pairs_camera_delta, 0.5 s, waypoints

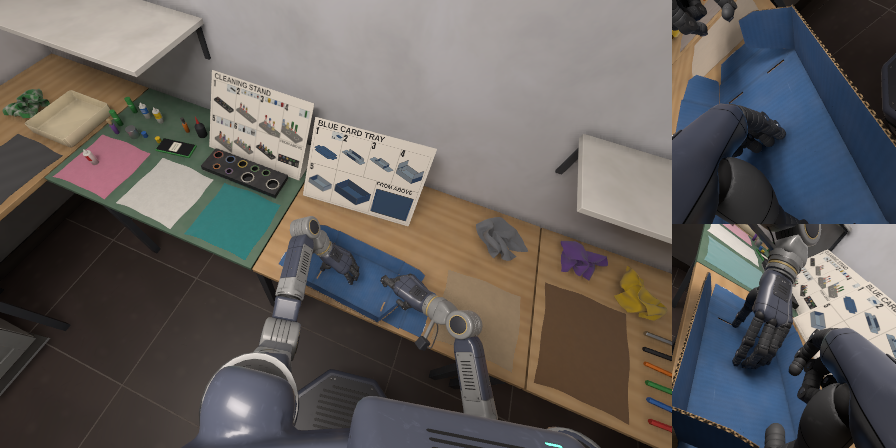R 164 208 938, -31 22 93, -62 -78 -2, 32, tips 16 15 108, 16 80 109, 6 44 75, -10 40 66, -22 39 60. L 5 170 1046, -3 50 87, -92 -36 18, 91, tips 15 6 124, 21 -99 126, 4 -100 125, -12 -100 122, -28 -99 105. Base. Camera 1004, 5 -50 -86

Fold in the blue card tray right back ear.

R: position x=+31 y=-7 z=+8 rotation rx=-3.2 ry=+2.2 rz=-3.7 grip=+7 thumb thumb_x=+0 thumb_y=-6 thumb_z=+9 index index_x=+0 index_y=+9 index_z=+13 middle middle_x=+0 middle_y=+0 middle_z=+0 ring ring_x=+0 ring_y=+0 ring_z=+0 little little_x=+0 little_y=+0 little_z=+0 | L: position x=-2 y=+10 z=+13 rotation rx=-0.4 ry=-1.3 rz=+0.7 grip=-15 thumb thumb_x=-1 thumb_y=-7 thumb_z=+1 index index_x=+0 index_y=+0 index_z=+0 middle middle_x=-1 middle_y=+1 middle_z=+2 ring ring_x=+0 ring_y=+0 ring_z=+0 little little_x=+0 little_y=-1 little_z=-1 | base forward=+0 left=+0 turn_left=+0.0
